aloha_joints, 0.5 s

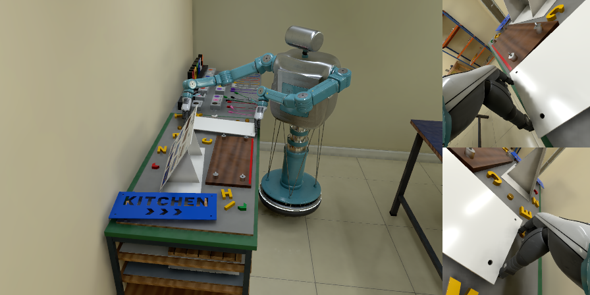R joints 51 53 -22 58 77 -66 -41, 578 -512 862, 0 0 -100, 92 39 0, 64, tips 11 -8 124, 13 99 126, 6 44 74. L joints 82 -14 -98 89 44 -109 125, 403 -106 860, 0 1 -100, -92 -40 0, 66, tips 11 9 123, 12 -102 125, 7 -43 74. Torso joints 270. Base. Camera 2058 814 1820, -70 -50 -50, -59 81 2
[1.434, -0.249, -1.712, 1.559, 0.771, -1.908, 2.178, 0.69, 0.011, 0.009, 0.123, 0.012, -0.102, 0.125, 0.007, -0.043, 0.074, 0.889, 0.930, -0.380, 1.008, 1.343, -1.158, -0.716, 0.67, 0.011, -0.008, 0.124, 0.013, 0.099, 0.126, 0.006, 0.044, 0.074, 0.270, 0.000, 0.000, 0.000]

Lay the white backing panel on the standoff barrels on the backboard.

[1.434, -0.257, -1.711, 1.547, 0.766, -1.898, 2.174, 0.69, 0.019, 0.008, 0.124, 0.018, -0.102, 0.125, 0.007, -0.044, 0.073, 0.875, 0.935, -0.379, 1.035, 1.344, -1.156, -0.697, 0.70, 0.019, -0.009, 0.124, 0.017, 0.105, 0.124, 0.006, 0.043, 0.074, 0.270, 0.000, 0.000, 0.000]
